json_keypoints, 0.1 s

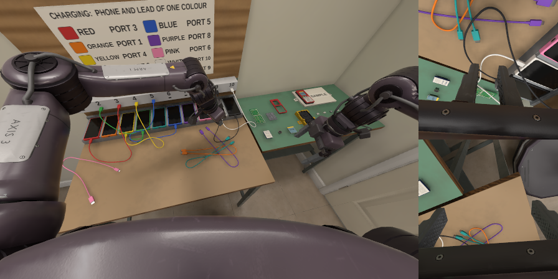R 408 -365 176, 3 25 -97, -99 12 0, 110. L 561 -48 160, 24 -31 -92, 80 60 0, 24. Base. Head 0 55. Camera 127 -9 638, 57 0 -82, 0 -100 -1
{"right": {"points": [403.8, -395.0, 292.0, 472.1, -372.7, 176.0, 343.1, -356.9, 175.9]}, "left": {"points": [532.8, -11.0, 270.4, 578.7, -34.4, 159.8, 543.9, -60.9, 159.6]}, "base": [0.0, 0.0, 0.000], "head": [-0.002, 0.961]}

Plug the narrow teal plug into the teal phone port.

{"right": {"points": [405.0, -391.5, 292.8, 473.2, -369.5, 176.7, 344.1, -353.7, 176.6]}, "left": {"points": [534.0, -7.2, 269.5, 579.8, -30.7, 158.9, 545.1, -57.2, 158.8]}, "base": [-18.0, -29.5, -0.069]}
